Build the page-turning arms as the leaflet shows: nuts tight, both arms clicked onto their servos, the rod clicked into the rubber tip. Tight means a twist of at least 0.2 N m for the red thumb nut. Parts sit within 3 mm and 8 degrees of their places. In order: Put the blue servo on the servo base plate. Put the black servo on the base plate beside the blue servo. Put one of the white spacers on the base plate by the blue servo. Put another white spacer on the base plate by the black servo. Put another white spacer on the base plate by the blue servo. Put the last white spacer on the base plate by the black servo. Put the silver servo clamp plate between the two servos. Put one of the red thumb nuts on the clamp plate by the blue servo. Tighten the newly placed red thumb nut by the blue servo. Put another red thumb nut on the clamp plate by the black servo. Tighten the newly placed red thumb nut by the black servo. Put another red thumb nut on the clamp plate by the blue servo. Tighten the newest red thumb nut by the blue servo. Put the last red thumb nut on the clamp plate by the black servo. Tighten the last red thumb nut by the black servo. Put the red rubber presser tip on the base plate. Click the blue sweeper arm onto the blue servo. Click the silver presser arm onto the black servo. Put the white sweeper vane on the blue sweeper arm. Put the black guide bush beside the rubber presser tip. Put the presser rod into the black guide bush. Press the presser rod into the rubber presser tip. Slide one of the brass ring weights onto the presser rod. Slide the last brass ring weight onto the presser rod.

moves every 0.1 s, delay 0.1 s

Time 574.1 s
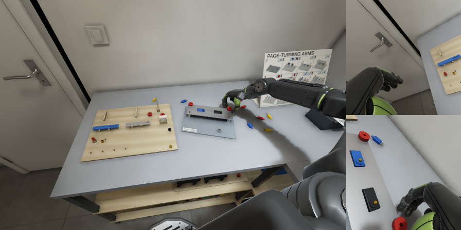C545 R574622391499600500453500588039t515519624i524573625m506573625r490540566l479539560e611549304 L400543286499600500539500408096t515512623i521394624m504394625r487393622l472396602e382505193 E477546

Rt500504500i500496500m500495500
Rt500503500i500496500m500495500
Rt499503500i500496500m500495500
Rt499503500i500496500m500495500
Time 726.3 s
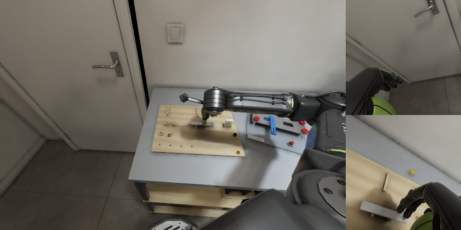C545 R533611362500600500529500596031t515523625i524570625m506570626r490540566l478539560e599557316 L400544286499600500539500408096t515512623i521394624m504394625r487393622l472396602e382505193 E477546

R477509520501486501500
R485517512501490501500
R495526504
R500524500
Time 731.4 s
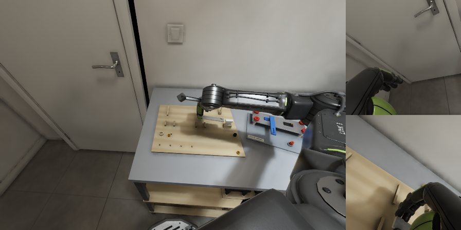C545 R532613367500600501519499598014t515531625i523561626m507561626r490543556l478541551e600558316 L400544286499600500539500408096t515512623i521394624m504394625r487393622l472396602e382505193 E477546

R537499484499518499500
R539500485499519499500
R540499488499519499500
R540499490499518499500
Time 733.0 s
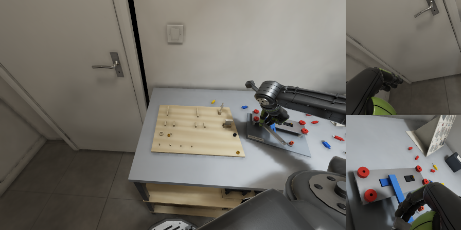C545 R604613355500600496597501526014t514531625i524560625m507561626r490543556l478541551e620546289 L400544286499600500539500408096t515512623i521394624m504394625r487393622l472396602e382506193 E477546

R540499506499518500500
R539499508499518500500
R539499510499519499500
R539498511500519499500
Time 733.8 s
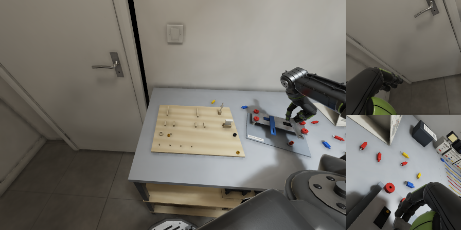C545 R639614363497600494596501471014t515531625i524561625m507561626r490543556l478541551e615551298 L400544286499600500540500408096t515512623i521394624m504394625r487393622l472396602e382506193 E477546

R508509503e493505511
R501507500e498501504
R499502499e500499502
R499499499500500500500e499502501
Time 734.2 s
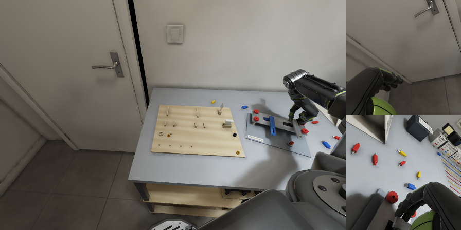C545 R645618365497600494593501463014t515531625i524561625m507561626r490543556l478541551e611553303 L400544286499600500540500408096t515512623i521394624m504394625r487393622l472396602e382506192 E477546

hold
hold
hold
hold
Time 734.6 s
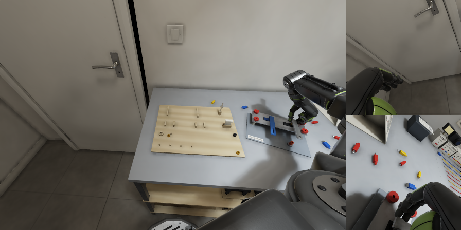C545 R645619365497600494593501463014t515531625i524561625m507561626r490543556l478541551e611554303 L400544286499600500540500408096t515512623i521394624m504394625r487393622l472396602e382506193 E477546

Rt503520493m498489496
R498498499
hold
hold
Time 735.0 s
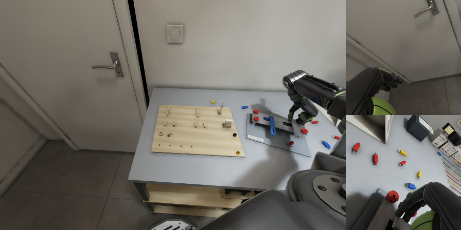C545 R644618365497600494593501463014t515531625i524561625m506561626r490543556l478541551e611554303 L400544286499600500540500408096t515512623i521394624m504394625r487393622l472396602e382506193 E477546

hold
R500500499t503528488i498487495m500486493
R500501499t503531486i498485494m500485492
R500502499t503532486m500484492
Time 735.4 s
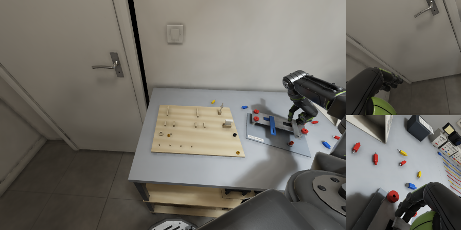C545 R644619365497600494593501463014t516532624i524561625m506561626r490543556l478541551e611554303 L400544286499600500540500408096t515512623i521394624m504394625r487393622l472396602e382506193 E477546

R500502499501499499500
hold
hold
R499498499
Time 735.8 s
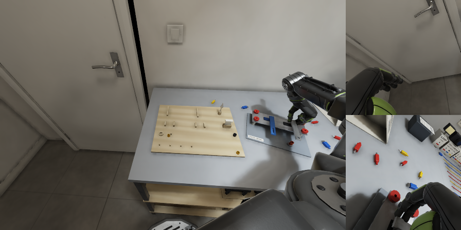C545 R645620365498600495593500463014t516531624i525560625m507561626r490543556l478541551e611554303 L400544286499600500540500408096t515512623i521394624m504394625r487393622l472396602e382506193 E477546

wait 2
R499499499499502500500
R499499499499503500500
R498499499499503500500
R499498498499502500500
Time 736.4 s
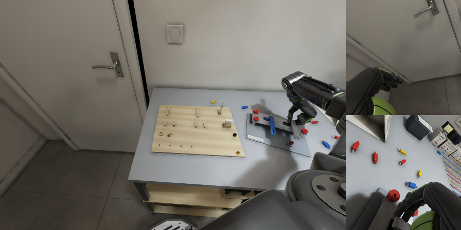C545 R644620365498600494592500461014t516531624i525560625m507561626r490543556l478541551e611554304 L400544286499600500540500408096t515512623i521394624m504394625r487393622l472396602e382506193 E477546

R499498499499501501500
hold
hold
R500499499500500499500
R501500499
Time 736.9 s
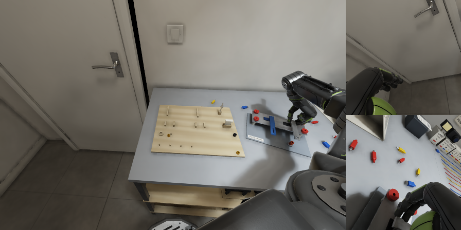C545 R644620365496600493591500459014t516531624i525560625m507561626r490543556l478541551e610554305 L400544286499600500540500408096t515512623i521394624m504394625r487393622l472396602e382506193 E477546

R500500499500500499500
R499500499
R499501500
hold
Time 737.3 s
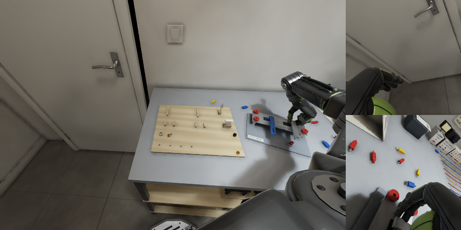C545 R645621365498600493591499459014t516531624i525560625m507561626r490543556l478541551e610555305 L400544286499600500539500408096t515512623i521394624m504394625r487393622l472396602e382506193 E477546

hold
hold
R500501499
R500502499501500500500
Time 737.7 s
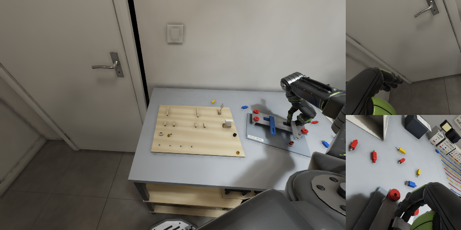C545 R645621365498600493591499459014t515531624i525560625m507561626r490543556l478541551e610555305 L400544286499600500540500408096t515512623i521394624m504394625r487393622l472396602e382506193 E477546

R499503499
R499503499
R499503499
Rt505532487i496486495
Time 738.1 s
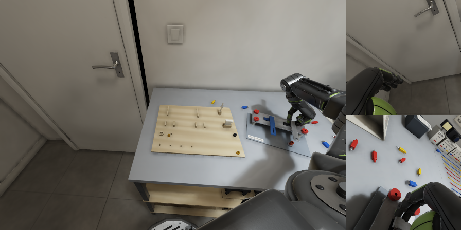C545 R645622365498600494591500459014t515531624i525560625m507561626r490543556l478541551e610555305 L400544286499600500540500408096t515512623i521394624m504394625r487393622l472396602e382506193 E477546

hold
hold
R500504500498500501500
R500506500497500502500
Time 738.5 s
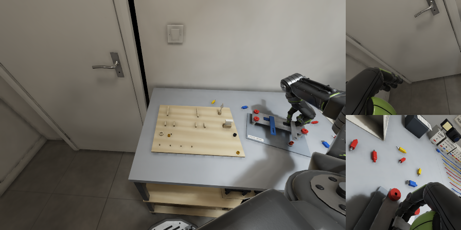C545 R645622365498600494591500459014t516532624i523561625m507560626r490543556l478541551e610555305 L400544286499600500539500408096t515512623i521394624m504394625r487393622l472396602e382506193 E477546

R500507500
hold
R499507500
hold
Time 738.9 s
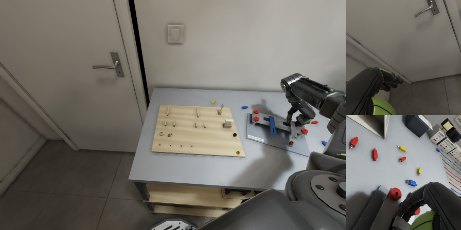C545 R645622365496600492591500459014t516532624i523561625m507560626r490543556l478541551e609556307 L400544286499600500540500408096t515512623i521394624m504394625r487393622l472396602e382506193 E477546

Rt503531486
hold
hold
R500508499501500500500
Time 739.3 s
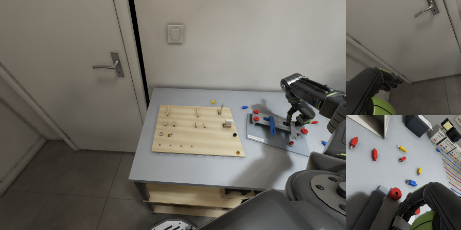C545 R645622365496600492591500459014t516532624i523561625m507560626r490543556l478541551e609556307 L400544286499600500539500408096t515512623i521394624m504394625r487393622l472396602e382506193 E477546

R500509499502500500500
R500510499502500500500
R500511499
hold
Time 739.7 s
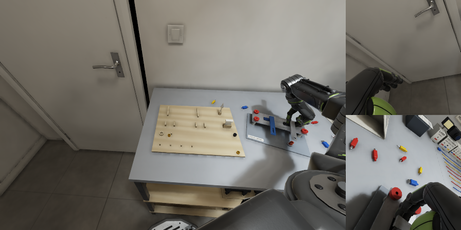C545 R645623365497600495591501459013t516531624i523560625m507560625r490543556l478541551e610556306 L400544287499600500539500408096t515512623i521394624m504394625r487393622l472396602e383506193 E477546

hold
R500504500t502528489i498487495m498486493
R500499500t501526491i498488496m498487494
R500497500t501525491
R500497499t502524492i499489496m500488495
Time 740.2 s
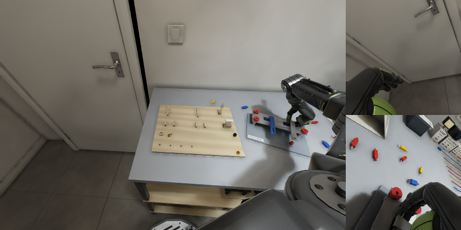C545 R645623365496600495591501459014t516531624i523561625m506560625r490543556l478541551e610555305 L400544286499600500539500408096t515512623i521394624m504394625r487393622l472396602e382506193 E477546

R499496499t502524492
R499495499t502523492i499490496m500489495
hold
hold
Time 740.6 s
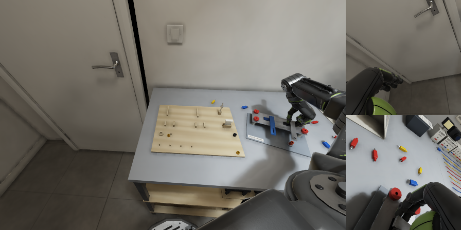C545 R644622365496600494591501459014t516531625i524561625m507560626r490543556l478541551e610555304 L400544286499600500540500408096t515512623i521394624m504394625r487393622l472396602e382506193 E477546

Rt501512497i499495499m499494498
Rt500499500i501500500m500499500
Rt500498500i500502500m500502500
Rt500496500i500504500m501504500
Rt500493500i500509500m500510499r500499502l500499501
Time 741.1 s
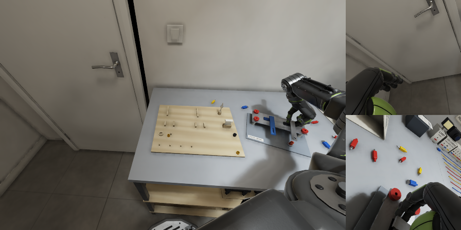C545 R644622365497600495591501459018t516529625i524562626m507562627r490543556l478541551e610555304 L400544286499600500540500408096t515512623i521394624m504394625r487393622l472396602e382506192 E477546

Ri500507500r501497503l501498505
Rt499497500i500504500m499505499r500498506l500499504
Rr500499504l501498504
Rl501499504
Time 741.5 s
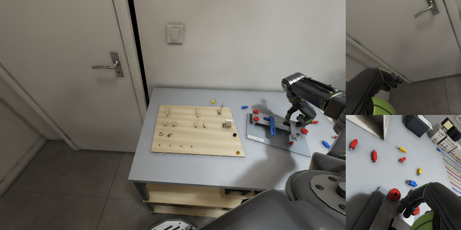C545 R645621365497600495591501459032t516523625i524570626m507571625r490540559l478540554e610555304 L400544286499600500540500408096t515512623i521394624m504394625r487393622l472396602e382506193 E477546

R499499499m500499500r500500502l501500504
R499494499r500500502
R499484499r500500502l500500502
R500482499r500500502
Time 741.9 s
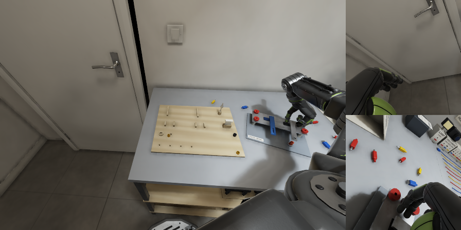C545 R644621365497600494591501459032t515523625i524570626m506570625r490540563l479539558e610555304 L400544286499600500539500408096t515512623i521394624m504394625r487393622l472396602e382506193 E477546

R500490499r500500502
Rr500500502
hold
hold
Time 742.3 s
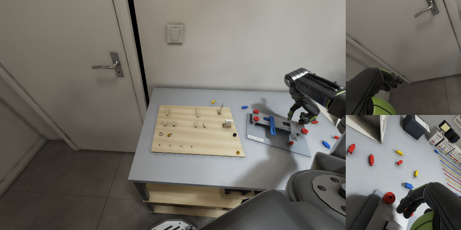C545 R645617365497600495591501459031t515523625i524570626m506570625r490540566l478539560e611553303 L400544286499600500540500408096t515512623i521394624m504394625r487393622l472396602e382506193 E477546

hold
R492495486501500500500
R485492472502501499500
R481492460503502498500
R478495456504502498500
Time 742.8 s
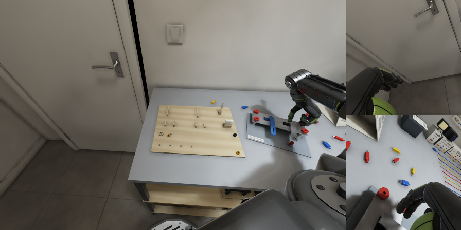C545 R642615359497600496591501459031t515523625i524570626m506570625r490540566l479539560e615551297 L400544286499600500539500408096t515512623i521394624m504394625r487393622l472396602e382506192 E477546

R481501462e515488468
R486506473501501500500
R492506487
R497502496
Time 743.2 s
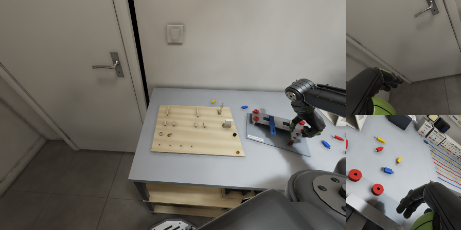C545 R634616344500600501590500457031t515523625i524570626m506570625r490540566l478539560e621545284 L400544286499600500539500408096t515512623i521394624m504394625r487393622l472396602e382505193 E477546

hold
hold
hold
hold
R499499500501500500500
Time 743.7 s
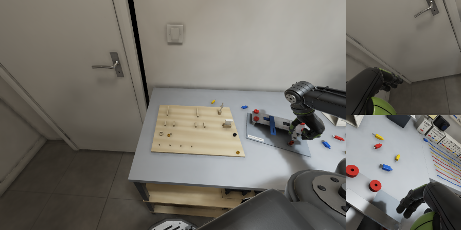C545 R634617343500600500590500457031t515523625i524570626m506570625r490540566l478539560e622544283 L400544286499600500540500408096t515512623i521394624m504394625r487393622l472396602e382505193 E477546

R500499501
hold
hold
hold
R498504500
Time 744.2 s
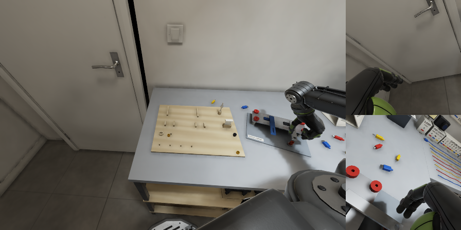C545 R634617344499600501590501456031t515523625i524570626m506570625r490540566l478539560e622544283 L400544286499600500539500408096t515512623i521394624m504394625r487393622l472396602e382505193 E477546

R498510500
R499511500
R500508499
hold
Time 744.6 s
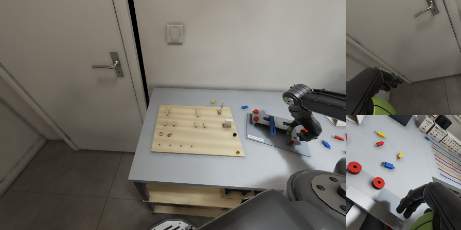C545 R634621344500600501590501456031t515523625i524570626m506570625r490540566l478539560e621545284 L400544286499600500539500408096t515512623i521394624m504394625r487393622l472396602e382505193 E477546

R499500500499501500500
Rt500507500i500494500m500495500
hold
Rt500507500i500494500m500495500
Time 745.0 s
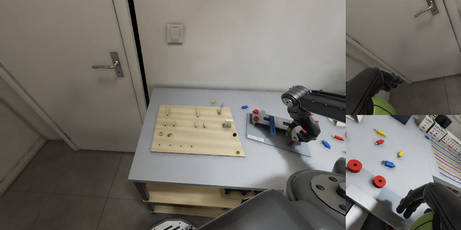C545 R634621344499600500590500456029t515524625i524569626m506569625r490540566l478539560e621545285 L400544286499600500540500408096t515512623i521394624m504394625r487393622l472396602e382505193 E477546

Rt500506500i500494500m500495500
Rt500506500i500494500m500495500
Rt500502499i500498499m500499499
Rt500507497i499496498m500498498r500500499
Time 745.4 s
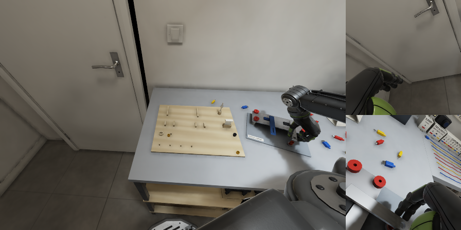C545 R634621344499600500590500456017t515531625i524563626m506563626r490540566l479539560e621545285 L400544286499600500539500408096t515512623i521394624m504394625r487393622l472396602e382505193 E477546

Rt501513496i498494498m500496498r500500497l501500498
Rt501516495i498492498m499493498
Rr500500497l501501497
Ri499491497r500500497
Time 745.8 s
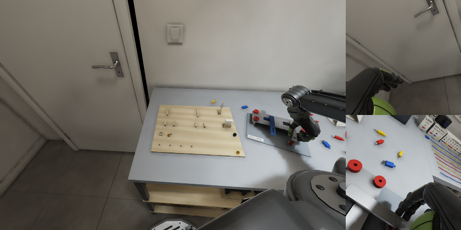C545 R634622344499600500590501456015t515532624i524563626m506563625r490540564l479539558e621545285 L400544286499600500540500408096t515512623i521394624m504394625r487393622l472396602e382505193 E477546

Rl501500497
Rr500500497l500500498
hold
R500498498r500501497l500500498
R504498497
R507498496r500501498l500501498
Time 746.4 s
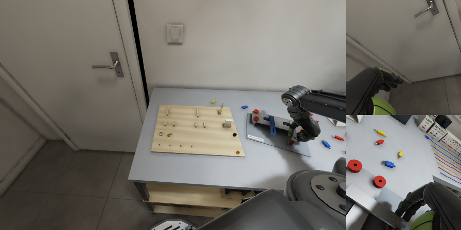C545 R634621344499600500590501456015t515532624i524562626m506562625r490540559l479539554e621545285 L400544286499600500540500408096t515512623i521394624m504394625r487393622l472396602e382505193 E477546

R506498496
Ri499494498m500496498r500501499l500501499
hold
hold
R506498496r499501499l500501499
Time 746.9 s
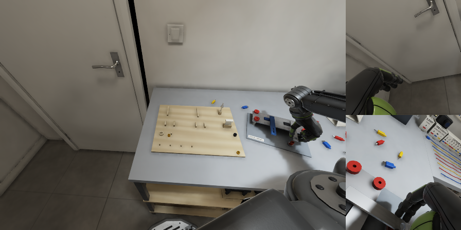C545 R635621343499600500590501456015t515530625i524560625m506561625r490542557l478541552e621545284 L400544286499600500539500408096t515512623i521394624m504394625r487393622l472396602e382505193 E477546

R509498495
hold
R507498495i500497499m500498499r500501499
hold
hold
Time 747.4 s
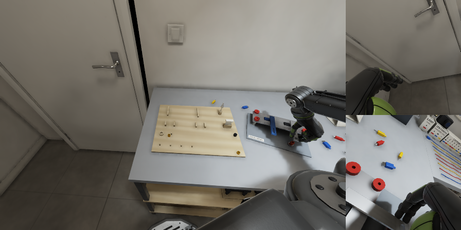C545 R636621343499600500590502456016t514528625i524559624m506559624r490543556l478542551e622545283 L400544286499600500539500408096t515512623i521394624m504394625r487393622l472396602e382505193 E477546

R509499495i499498500m500499500
R511499494
Rt503520494i499499500m500497499
R509499494i500497499m500498499
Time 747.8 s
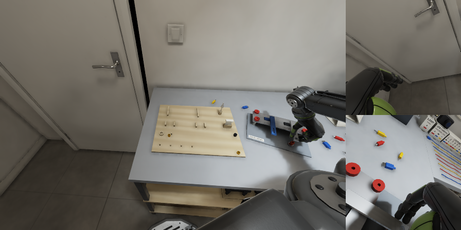C545 R637621343498600501590502457017t513526625i523557625m506559624r490543556l478542551e622545283 L400544286499600500540500408096t515512623i521394624m504394625r487393622l472396602e383505193 E477546

hold
hold
Rt502517496
Rt501506499i499500500
Rt500499500i500502500m500501500
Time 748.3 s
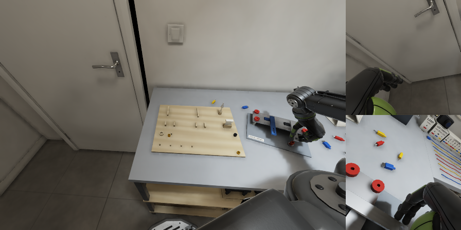C545 R637621342498600501590502456017t514524625i523556624m506557623r490543556l478542551e622544283 L400544286499600500540500408096t515512623i521394624m504394625r487393622l472396602e383505193 E477546

Rt500498499i500504500m500504500
Rt500499499i500506500m500506500
Rt501503499i500510501m500509502r500498504l501498502
Rt502507499i501510501m500508502r500499504l501497503
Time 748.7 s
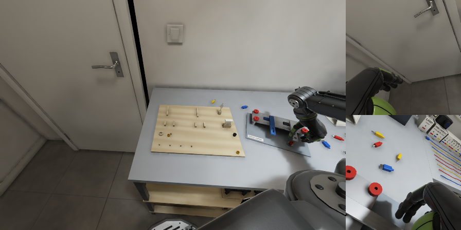C545 R638621342499600500590501456031t513515625i523560624m506562623r490543556l478542551e622544283 L400544286499600500539500408096t515512623i521394624m504394625r487393622l472396602e382505193 E477546

Rt502510498i501507501m500506501r500498507l501498505
Rt502512498m500503501
Rt502513498r500500504
Rt502514498i500501500m500501500r500500502l500500502
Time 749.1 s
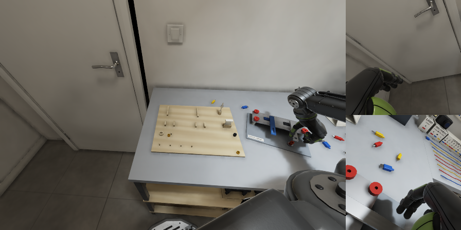C545 R638621342499600500590501456037t514517624i524569625m506569625r490540563l479539556e622544283 L400544286499600500539500408096t515512623i521394624m504394625r487393622l472396602e382505193 E477546

Rt502514498r500500502
Rt502515498m500501500r500500502l500500502
R503496498t502516497r500500502
R501484498500499499500t502516497l501500502
R497472498500497499500t502517497
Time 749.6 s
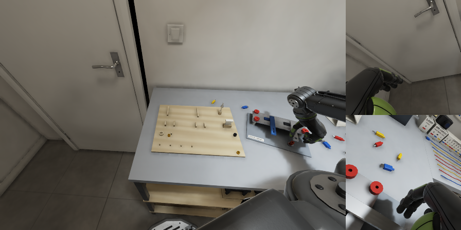C545 R638621342499600500590501456035t515520624i524570625m506570625r490541566l478539559e622544283 L400544286499600500540500408096t515512623i521394624m504394625r487393622l472396602e382505193 E477546

R485476501500491500500t501509499
R473487505500485500500t499495502
R467494506500482500500t499490502
R466497506500481500500t499491502
